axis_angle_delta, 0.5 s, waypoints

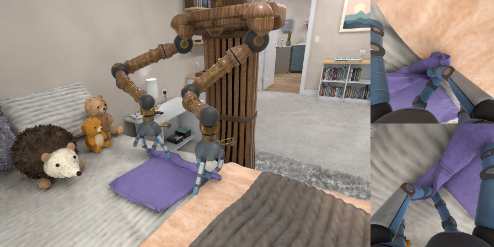R 566 -163 28, 7 0 -100, 100 1 7, 1, tips 0 -13 177, 130 0 170, 0 8 179, -131 0 169. L 600 239 31, 0 0 -100, -9 100 0, 0, tips 0 -5 171, 131 0 169, -19 6 165, -138 0 165. Base. Camera 1304 660 618, -74 -56 -37, -59 81 -7

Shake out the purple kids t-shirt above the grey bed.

right position: 0.0 0.0 0.0; gripper: 3.6; thumb: 0.0 -1.5 0.1; index: 1.6 0.0 -1.2; middle: 0.0 2.0 -0.1; ring: -1.5 0.0 -1.2
left position: 0.0 0.0 0.0; gripper: 6.0; thumb: 0.0 7.9 1.4; index: 1.2 0.0 -1.0; middle: 1.9 -2.0 0.8; ring: -0.7 0.0 -0.6
